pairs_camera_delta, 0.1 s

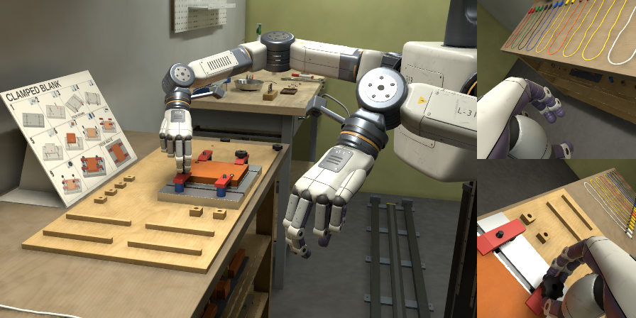R -134 17 1351, -2 96 26, 8 26 -96, 25, tips 15 27 124, 24 67 125, 6 67 125, -10 43 56, -22 42 51. L 103 115 768, -7 96 28, 73 -14 67, 32, tips 15 -23 124, 23 -70 126, 6 -70 125, -10 -40 66, -22 -39 59. Base. Camera 494, 3 -96 -29

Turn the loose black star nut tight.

R: position x=+1 y=+0 z=+0 rotation rx=-1.1 ry=+23.0 rz=+7.3 grip=-15 thumb thumb_x=+4 thumb_y=+34 thumb_z=-14 index index_x=-3 index_y=-18 index_z=-6 middle middle_x=-1 middle_y=-17 middle_z=-7 ring ring_x=+0 ring_y=+0 ring_z=+0 little little_x=+1 little_y=-1 little_z=+0 | L: position x=+0 y=+0 z=+0 rotation rx=+0.0 ry=+0.0 rz=-0.1 grip=-1 thumb thumb_x=+0 thumb_y=+0 thumb_z=+0 middle middle_x=+0 middle_y=+0 middle_z=+0 ring ring_x=+0 ring_y=+0 ring_z=+0 little little_x=+0 little_y=+0 little_z=-1 | base forward=+0 left=+0 turn_left=+0.0
